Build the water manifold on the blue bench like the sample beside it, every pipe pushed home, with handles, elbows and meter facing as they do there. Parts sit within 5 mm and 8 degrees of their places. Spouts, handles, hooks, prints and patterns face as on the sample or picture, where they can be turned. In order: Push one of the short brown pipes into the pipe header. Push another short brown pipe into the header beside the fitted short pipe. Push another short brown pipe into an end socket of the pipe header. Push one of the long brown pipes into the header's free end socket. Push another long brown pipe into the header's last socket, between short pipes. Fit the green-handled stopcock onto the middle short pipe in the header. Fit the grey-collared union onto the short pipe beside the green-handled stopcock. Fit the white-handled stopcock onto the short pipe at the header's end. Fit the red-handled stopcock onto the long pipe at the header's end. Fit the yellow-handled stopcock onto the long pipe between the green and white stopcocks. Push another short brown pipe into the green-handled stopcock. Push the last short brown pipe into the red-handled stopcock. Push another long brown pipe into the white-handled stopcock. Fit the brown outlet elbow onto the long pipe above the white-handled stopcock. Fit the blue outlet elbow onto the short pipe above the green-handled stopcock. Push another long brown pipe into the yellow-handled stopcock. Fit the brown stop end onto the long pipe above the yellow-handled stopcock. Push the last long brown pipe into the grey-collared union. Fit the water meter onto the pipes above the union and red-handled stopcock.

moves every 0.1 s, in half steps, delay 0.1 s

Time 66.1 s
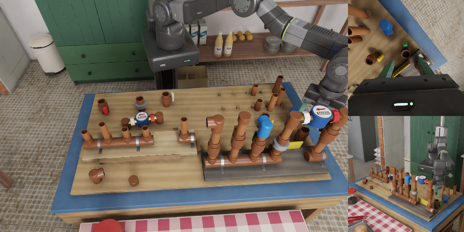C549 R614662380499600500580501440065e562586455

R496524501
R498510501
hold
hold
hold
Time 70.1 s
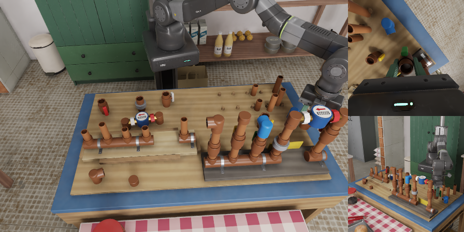C549 R611661380500600500580500441039e559580456

R390458531500488500500
R381476536500486500500
R379488534500486500500
R377494535501486502500
R377496535501484502500
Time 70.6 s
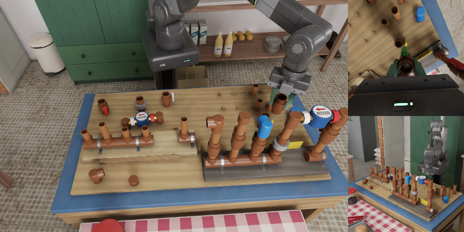C549 R582648389500600500587499451039e541552464

R377496535500484500500
R376496533500486500500
R375496529501486502500
R374496519501486502500
R374496509501486502500
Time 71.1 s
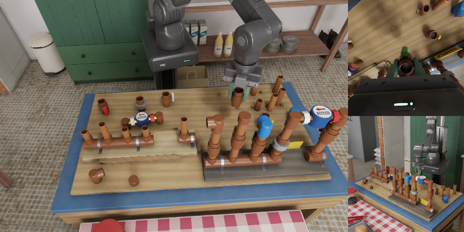C549 R548647397500600500593500464039e523538471

R373496499502484501500
R374496490500484500500
R376496479500486500500
R378494472501486502500
R380496465501486502500
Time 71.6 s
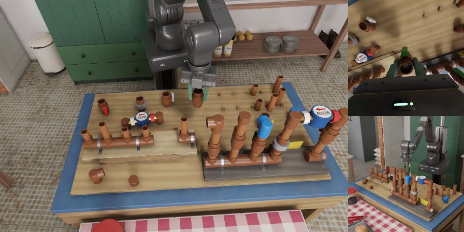C549 R513647396501600500598499478039e507533471

R381496461498484501500
R381496461498484501500
R381496461501486502500
R383496460501486502500
R388498463498486501500
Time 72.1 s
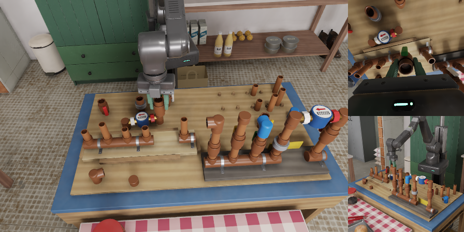C549 R480646385500600501600500492039e493538462

R398500469498488501500
R413502473499490502500
R436514481501492502500
R459522489500494500500
R482522495
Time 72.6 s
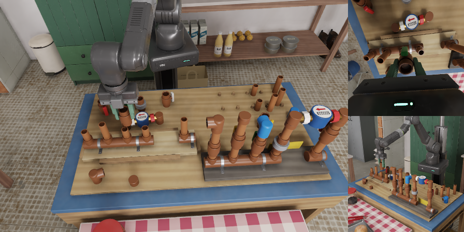C549 R454647377500600501600500503039e481545454

R496518499
hold
hold
R503498503
hold
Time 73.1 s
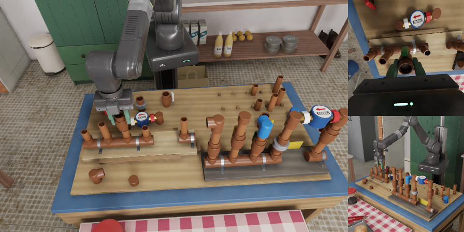C549 R452652376500600500600500504039e479547452

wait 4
R503498503
R505498503
hold
hold
R501498504
hold
R501502504
R501506502
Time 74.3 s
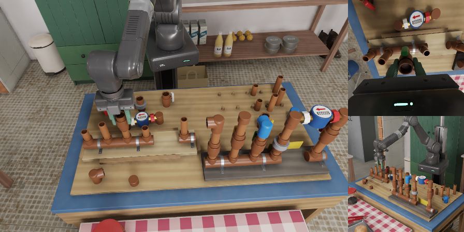C549 R452652376500600500600500504039e480547452

R501510502
R501512502
R501516504
R503518503
R503522503
